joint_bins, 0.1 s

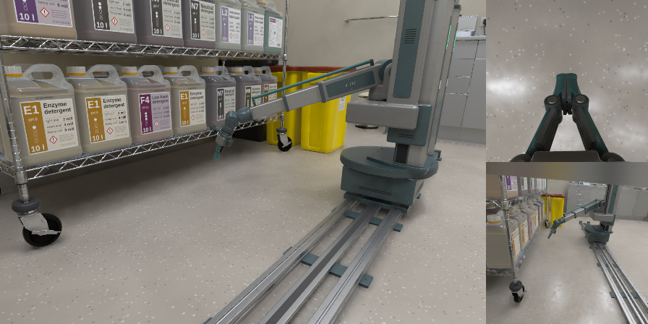R joints -32 72 153 146 -17 -50 38, 758 391 194, 44 2 -90, 4 -100 0, 0. Torso joints 147. Base. Camera -345 1639 655, 57 -77 -28, -80 -60 1

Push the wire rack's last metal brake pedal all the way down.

128 128 128 128 128 128 128 3 128 129 109 128
